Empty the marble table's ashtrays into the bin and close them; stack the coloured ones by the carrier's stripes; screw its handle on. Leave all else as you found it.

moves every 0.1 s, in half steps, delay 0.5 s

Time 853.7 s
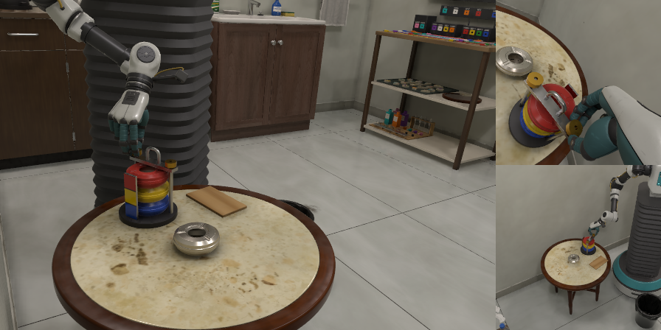C523 R432592493501600500471500404018t512530624i524563625m506562624r490540563l479539557e372508542

R502496498500564502500
R500496498500528500500
R500496498500506500500i498491497r499501499l500501499
hold
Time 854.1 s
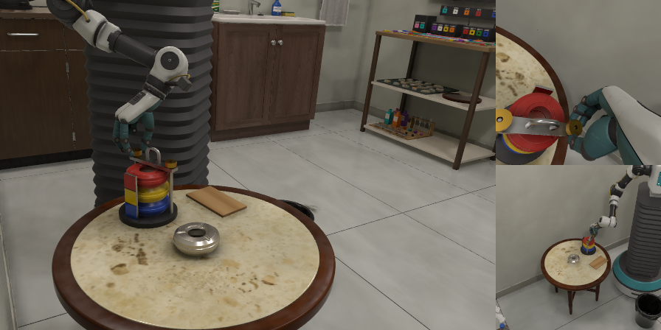C523 R433592493501600500413501451017t513530624i524563626m506562624r491540560l479540554e386516539

hold
R500496498500504500500t503508498i499495499m500498499
R500496498500502500500t499500500i501500500m500499500r501500500l500499500
R500496498500464500500t500498500i500502500m500502500
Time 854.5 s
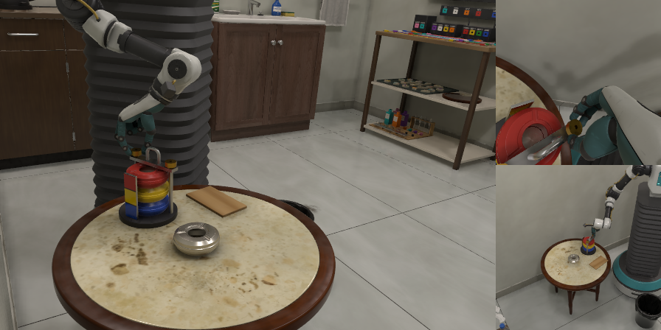C523 R433592493500600500400500496018t513530624i525563626m505562624r491541557l479540552e393515532

R500498500500420500500t501496500i500504500m500504500
R500498502498396500500
R500496502498392500500t500498500
R500496502498392500500i500502500m500499500r500499501l501500501
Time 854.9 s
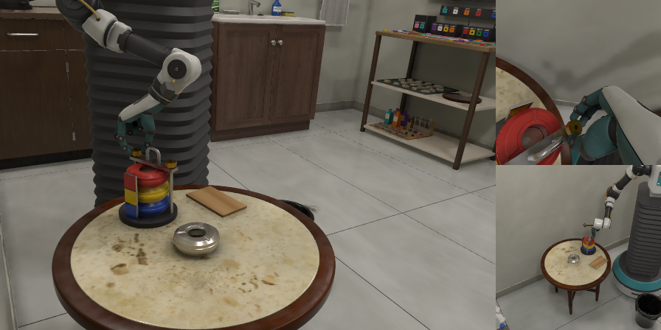C523 R433592493500600500400500496018t513530624i524563625m505562624r490541557l478541552e394515531

R502498500500390500500t501500500i500501500m500500501r499499502l500500503
R502498500500390500500m501501501r499499506l500499503
R500498500498390500500m501502501l500499506
R500498502500392498500r500500503
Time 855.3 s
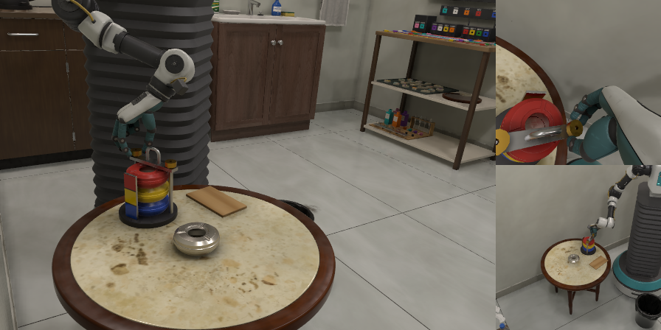C523 R433592493500600500412500453025t514526624i524567626m505566624r491541557l478540552e387516538

R500498504500398498500r500500502
R502498504500434498500r500500502
R500498504502474500500l501500501
Ri499499500r500500502
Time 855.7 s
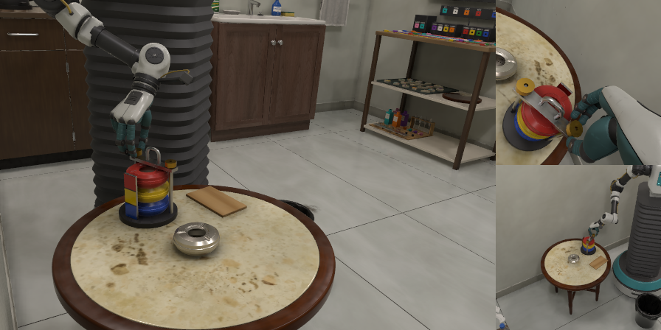C523 R433592493499600500461500408027t514526624i524569626m505566625r490540558l478540553e372509542

Rr500500502
R502498500
Rt500504500i500494500m500495500
hold
